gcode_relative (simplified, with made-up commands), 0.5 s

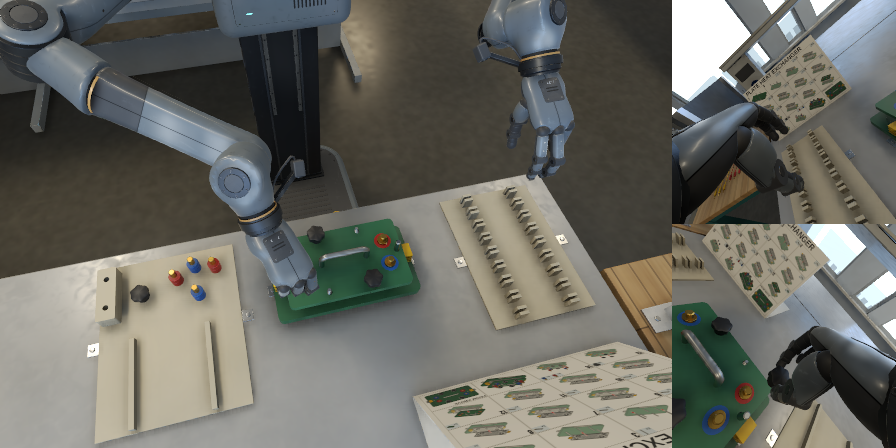R 653 -96 145, -1 -1 -100, 95 32 -1, 14, tips 16 24 124, 25 65 125, 6 45 63, -14 43 56. L 558 339 240, 18 0 -98, -98 0 -18, 67, tips 16 -5 124, 27 -88 125, 6 -88 125, -13 -40 67. Base. Camera 941 -112 803, -50 14 -86, 25 97 2

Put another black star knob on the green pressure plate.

T1 G91 G1 X8.1 Y48.0 Z-19.0 A0.4 B0.2 C8.6 S0.1
